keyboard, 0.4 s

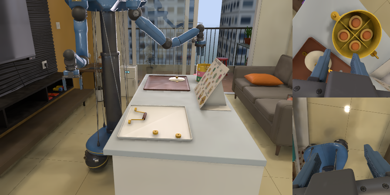R -503 434 1423, 1 100 -5, -98 0 -18, 94. L 486 299 1987, 8 100 2, 42 -2 -91, 45. Base. Camera 1361, 0 34 94, 100 1 0

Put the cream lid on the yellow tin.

L> a69 f54 w3 i1 e11 l1
